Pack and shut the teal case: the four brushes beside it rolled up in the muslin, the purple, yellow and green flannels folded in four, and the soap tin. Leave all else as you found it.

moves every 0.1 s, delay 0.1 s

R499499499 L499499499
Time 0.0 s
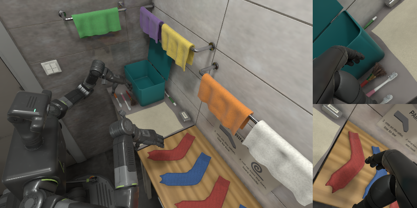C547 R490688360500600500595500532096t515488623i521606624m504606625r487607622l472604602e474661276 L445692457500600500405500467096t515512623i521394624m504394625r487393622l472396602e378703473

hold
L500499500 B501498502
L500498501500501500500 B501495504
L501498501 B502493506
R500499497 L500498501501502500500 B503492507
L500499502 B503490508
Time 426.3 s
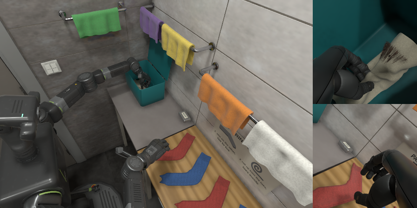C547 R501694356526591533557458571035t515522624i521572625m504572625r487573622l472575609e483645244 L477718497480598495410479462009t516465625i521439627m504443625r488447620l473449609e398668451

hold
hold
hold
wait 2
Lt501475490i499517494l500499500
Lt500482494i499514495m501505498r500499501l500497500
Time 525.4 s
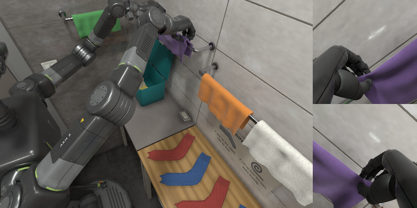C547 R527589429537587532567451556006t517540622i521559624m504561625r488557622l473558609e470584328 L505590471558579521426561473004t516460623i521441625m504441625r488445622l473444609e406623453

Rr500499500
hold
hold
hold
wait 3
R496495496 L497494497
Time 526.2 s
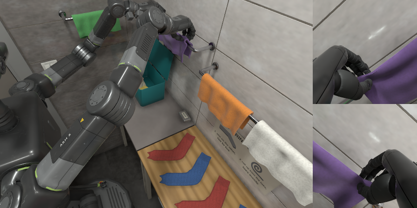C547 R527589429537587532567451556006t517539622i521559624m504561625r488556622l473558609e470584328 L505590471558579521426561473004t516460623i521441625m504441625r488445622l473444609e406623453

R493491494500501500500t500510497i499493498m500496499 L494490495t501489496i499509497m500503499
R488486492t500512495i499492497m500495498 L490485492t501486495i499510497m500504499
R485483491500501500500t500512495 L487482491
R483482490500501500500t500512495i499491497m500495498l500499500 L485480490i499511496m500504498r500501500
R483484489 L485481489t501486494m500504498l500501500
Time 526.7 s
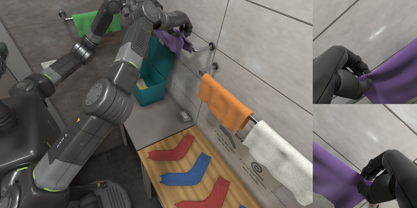C547 R522583426537587531567451555003t517541622i521559624m504560625r488556622l473558609e468579325 L501583468558579522426562473003t516459623i521441625m504442625r488446622l473444609e405620453

R481487487 L482485487i500512496
R479490484e506491485 L479489484
R476491482r500499500e507492482 L477491482
R475492481 L476492481t501485494i499511496
R475494481 L475494482r500501500
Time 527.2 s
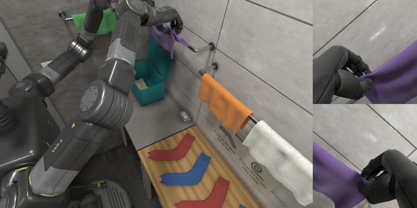C547 R511578420538587531568451555003t517541622i520559624m504560625r488555622l473557609e470574315 L490578461558579522426562473003t516460623i522442625m504442624r488446622l472445609e401619455

R476496482 L476496482
R479503482499500500500 L480503483
R484512483 L484511483499500501500
R489521483499500501500 L489521483499500502500
R493528484 L493528484499501502500e485514505
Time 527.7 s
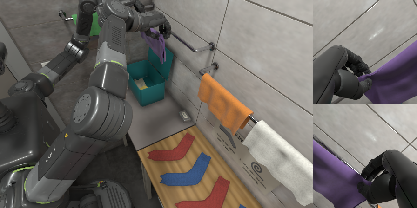C547 R501582412538587531567451555003t517541622i520559624m504560625r488555622l473557609e472570305 L481582453557579521426561472003t516460623i521442625m504442624r487447622l472445609e396622457

R495533485499500502500 L495533485499501503500
R497535487 L497534487
R501539491498500502500 L501538491500500502500
R505542494498500502500 L505541495499500502500
R508544497498500502500 L508545497499500502500
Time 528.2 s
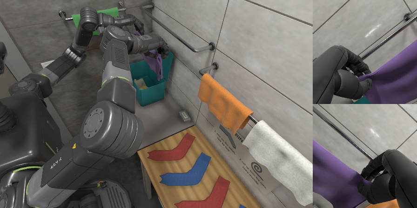C547 R501601407536589529569454556003t517541622i520559624m504560625r488555622l473557609e479574300 L481601448555581520424558472003t516460623i521442625m504442624r487447622l472445609e389632459

R510546497498500503500 L509546497499500502500
R510546498498500503500 L510546497500500502500
R509546497498500502500m500495498 L509545497500500502500m501504498
R509546497498500502500 L509546497499500502500
R509545497498500502500 L509545498499500502500
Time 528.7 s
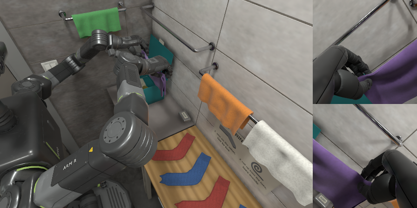C547 R506625406532591526571459558003t517541622i520558624m503559624r488555622l473557609e485584300 L485625448552583519422555471003t516460623i521442625m504443624r487447622l472445609e383644459

R510545498498500502500 L510545498499500502500m500504499
R511544499498500502500 L510544499500500502500e492517497
R512543500498500503500 L511543500
R513541502498500503500 L512541502500500501500l500501500
R513539504498500503500m501496499 L513539504
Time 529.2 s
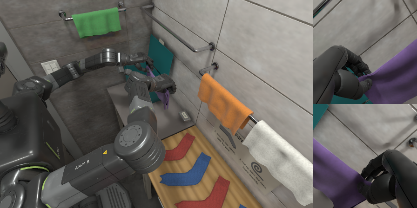C547 R512647407527594522572465559003t517541622i520558624m503559624r488555622l473557609e490596303 L491648448549585518420553471003t516460623i521442625m504443625r487447622l472445609e381653456

R514538505498500503500 L514538505499500501500i499512496
R514538506498500502500l500499500e502520513 L514538506
R514537506498500502500t500513495i500491497 L513537505500500501500m500504498
R514537505498500503500m500495498 L513537505t501484494
R514537505498500503500 L513537505500500501500r500501499
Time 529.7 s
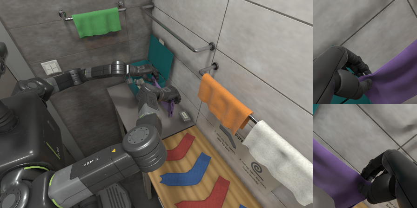C547 R519667410523596518574471561003t517541622i520558624m504559625r488555622l473556609e492607309 L498667452548586518419551470003t516460623i521442625m504443624r487447622l472446609e382662453

R514538505498501503500r500499500 L514538505
R514537505498500502500i500490497 L514537505r500501500e507512492
R513533504499500502500 L512534505m501505499
R511529504499500501500 L510529504500500500500
R509525503499500501500t500514495 L509525503m500505498
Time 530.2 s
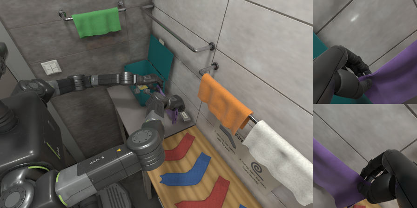C547 R526686413519597515575476561003t517540622i521558625m504559625r488554622l473556609e491619315 L505686455547587517419550470002t516460623i521442626m504444625r487448622l472446609e385668448

R508523503l500499500 L508522503t501483494i499512496l500501500
R507520502 L507520502t501483493r500501500
R505519501500500500500m501495498r500499500 L505519501
R500516499t500514494i499490497 L500517499i499513495
R496515497 L495514497m501505498
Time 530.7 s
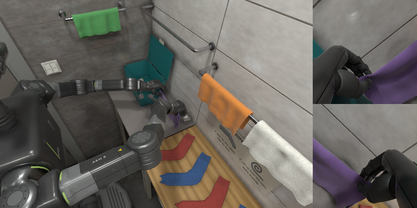C547 R529697415518597514575478562003t517541623i521558625m504559625r488553622l473555609e489627319 L508697456547587517419550470002t516460623i522442626m504444625r487448622l472447609e387672445

R492512495m500494498 L492512495
R490512493t500515494i500489496 L490511494
R489511492 L488511493
R488511492l500499500 L488511493
R487511493r500499500 L487511493
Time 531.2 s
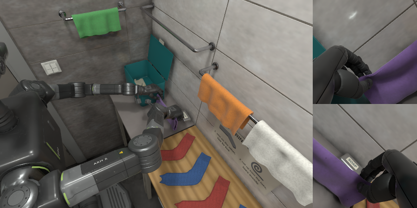C547 R524703412518597514575477562003t517540623i522558625m504558625r488553622l472555609e490630317 L503704454547587517419550470002t516460623i522442626m504444625r487448622l472447609e382676443

R487512492 L487511493
R487512492 L486512492
R487512492 L487511492
R486511492 L486511493
R486511492 L487511493
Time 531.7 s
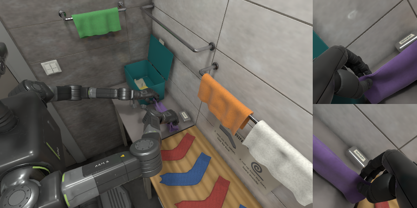C547 R518710409518597514575477562003t517540623i522558625m504558625r488552622l472554609e491633315 L497710450547587517419550470002t516460623i522442626m504444625r487448622l472447609e375680441

R487510492 L487511493
R487510493 L487510493
R487509493 L487509493e488503498
R487509493 L487509493
R487509492 L487509493
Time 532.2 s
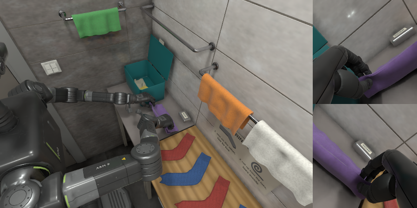C547 R511715406518597514575477562003t517540623i522558625m504558625r488552622l472554609e491636314 L490715447547587517419550470002t516460623i522442626m504444625r487448622l472447609e369682439

R488508492 L487508493
R488508493 L488508493
R489507494 L488507494
R489506494 L489505494
R490505494 L490504495
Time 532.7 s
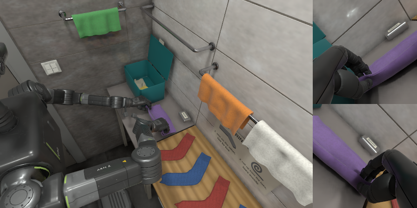C547 R506720403518597514575477562003t517540623i522558625m504558625r488552622l472554609e491639313 L485720444547587517419550470002t516460623i522442626m504444625r487448622l472447609e364685437

R492504495 L492504496
R494502496 L494502496
Lt501485494i499512496
Lt501487495i499511496m500504498
Lt500493498i499507498m500502499
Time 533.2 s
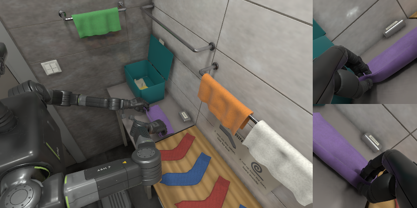C547 R503721402518597514575477562003t517540623i522558625m504558625r488552622l472554609e491640312 L482721443547587517419550470003t516461624i522442626m504443625r487448622l472447609e361685436

hold
Lt500493498
hold
Lr500501499
R500499500 L500499500
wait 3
R498499498 L498499498
R497498496501501500500 L497498497501500499500
R497498494501501499500 L496498495501500497500t500492497i499508497m500503499
R496497493502500498500 L495498493501499496500
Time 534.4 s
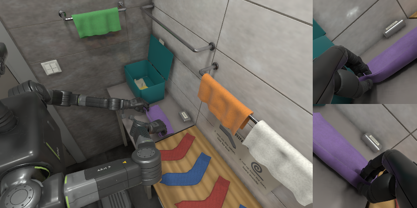C547 R502721402518597515576477561003t517540623i522558625m504558625r488552622l472554609e491640312 L482721443548586518419551471003t516461624i522442626m504443625r487449621l473447609e360686435

R495498493502500498500 L494498493501499496500i499507498
R494498493502500498500 L494498493502500496500
R494499494 L494499494503500495500i500508498
R493500495501500498500 L493500495502500494500
R494500496 L493500496502500495500t500491497l500501500
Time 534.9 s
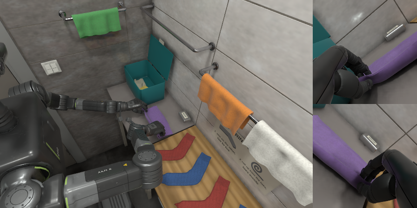C547 R500720399521596517575473561003t517540623i522558625m504558625r488552622l472554609e492641310 L479721440554582521424558472003t516461624i521442626m504443625r487449621l473447609e355691428

R495499497501500499500 L495500497502500497500t500490497i499508497
L497500498501500498500
R499499498 Lt500489497m500504499
Li499509497
Lt500489496m500504498r500501500
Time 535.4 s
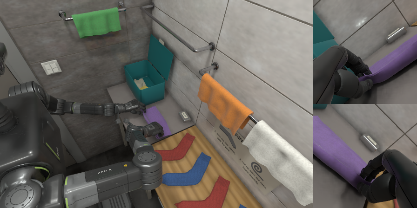C547 R498721398523596518574471560003t517541623i522558625m504558625r488552622l472554609e492642310 L477721440558579522426562473003t516460624i521442626m504443626r487449621l473448609e353693425

R500499499 Lt500488496i499510497m500505498l500501500
Rt499513495i499490497 Lt500489496m500504498l500500501
Rt499511496i499491497m500495498e500496501 Lt500495498i499507498m500502499r500498500l500497500
R499499498t499510496i499492497m500496498r500501500l500501500 L499498498t499503500i500501499m500498500r500492500l500495500
R498499497501500500500t498504499i499496499m500498499r500504500l500503500e500494503 L498498498t499505501i500499499m500497500r500492500l500493500
R497500497t498494501i500502500m500503500r500508500l501507500e500495503 L497499497t499506500i500497498m500496499r500492500l500492500
R497499498t498492501i500504500m500504500r500508499l500507500e500495502 L497499498t500507500i500495499m500496499r500494500l500493500
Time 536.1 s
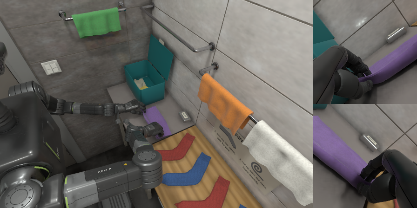C547 R498721398522596519574471560004t517539623i521558626m504559625r488555622l472556609e492640311 L477721440558579522426562472008t515464625i521442626m504441626r487442621l473442609e353693425

R497499498t498491501i500505500m500504500r500508500l500507500e500496501 L497498498t500504500i500496500m500497500l500494500
R498499497t499492501i500506500m500504500r500506500l500507500e500497501 L498498498t500504500i500495500m500496500r500495500l500494500
R497499497t499495500m500503500r500505500e500498501 L497499497t500504500i500495500m500495500r500495500l500494500
R497499498t500496500i500505500m500505500r500505500l500506500e500498501 L497499497t500505500i500495500m500495500r500495500l500495500
R495498497i500503500 L495498496
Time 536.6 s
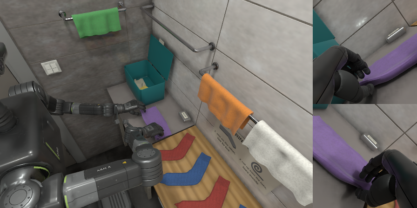C547 R497721397522596519574471560022t515528625i521565625m504565625r488565621l473567609e492639311 L476721439558579522426562472022t515472624i521434625m504435625r487434621l473432609e351693424

R492497495 L492497495
R490497494499499501500t500499500 L489496494
R488496493 L488496493e489495501
R489494493499500501500 L488494493e489494503
R490490493499500502500 L489490493500500501500e490493505
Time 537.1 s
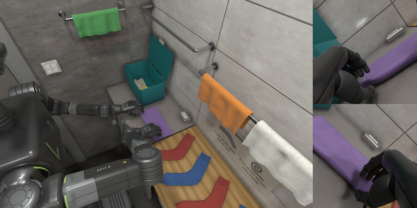C547 R492720395521596518574472561027t515526624i521568625m504568625r487568622l473570609e492637311 L471720437558579522426562472027t515474624i521432625m504433625r487432621l473430609e346691425

R493483493 L492483494499500502500
R496474492499500501500 L496474496499500504500
R499468492 L498468498499500505500
R501465491499500501500 L498464498498500505500
R501467492 L498466498498500505500
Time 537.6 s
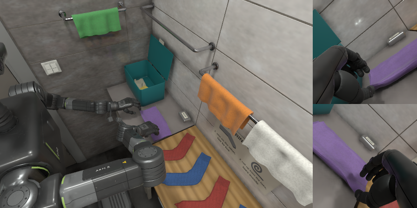C547 R490709392520597517575474561027t515526624i521568625m504568625r487568622l473570609e495628307 L468709435553582521423557471027t515474624i521432625m504433625r487432621l473430609e346683434

R501474494 L499473498499500504500
R500483496 L499483498499500503500
L500492499
L500497499
hold
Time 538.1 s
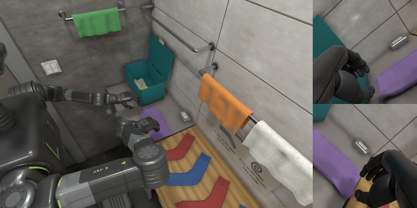C547 R490700390519597516575475562027t515526624i521568625m504568625r487568622l473570609e495622304 L467700435549585519420552470027t515474624i521432625m504433625r487432621l473430609e348679440

hold
hold
R500495495500499500500t500499500i500501500r500501500l500501500 L502498498500504501500t500501500i500499500m500499500r500499500l499499500
R501490491501498499500t500497500i500502500m500502500r500502500l500502500 L505497498500507504500t500502500i500498500m500497500r500498500l499497500
R502484485502496498500i500502500r500502500l500502500 L507495498500511507500r500498500
R503481482503495497500i500502500r500502500l500502500 L509494497499514508500t500503500i500498500m500497500r500498500l500498500
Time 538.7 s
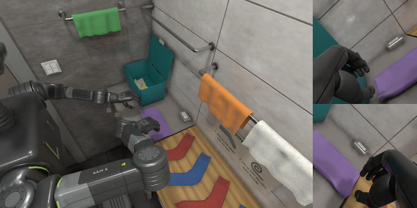C547 R490696387520596518573474563031t515524624i521569625m504570625r487570622l473572609e496620300 L469699434546588514415548477030t515476624i521430625m504430625r487430621l472427609e351674444

R503478480503494497500t500498500i500502500m500502500r500502500l500503500 L510494497499515509500i500498500r500498500l500498500
R503477480503494497500i500502500r500502500 L510494497499515510500t500503500i500497500m500498500r500497500l500498500
R502478480503495497500t500497500i500503500m500503500r500503500l500503500 L509494497499515510500m500498500l500498500
R502479480503495497500i500502500r500502500 L509493497499516509500t500503500i500498500m500498500r500498500l500498500
R502479480502494497500t500497500i500503500m500503500r500503500l500503500 L510494497498516509500i500498500m500497500r500498500l500497500
